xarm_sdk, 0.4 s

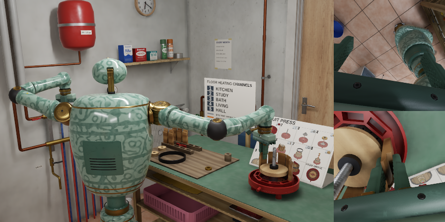R 57 -736 143, 1 1 -100, 86 51 2, 13. L 361 376 295, 0 0 -100, 0 -100 0, 110. Base. Camera -1484 -454 714, 97 12 -21, 11 -99 -3
right.set_servo_cartesian([57.1, -735.9, 143.2, 179.1, -0.4, 120.8])
right.set_gripper_position(101)
left.set_servo_cartesian([360.9, 376.1, 295.4, 180.0, 0.0, 0.1])
left.set_gripper_position(850)
base.move(0.0, 0.0, 0.0)

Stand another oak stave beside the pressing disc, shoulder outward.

right.set_servo_cartesian([57.3, -736.9, 139.8, 179.1, -0.3, 120.8])
right.set_gripper_position(217)
left.set_servo_cartesian([360.9, 375.9, 295.3, 180.0, 0.0, 0.1])
base.move(0.1, 0.1, 0.0)
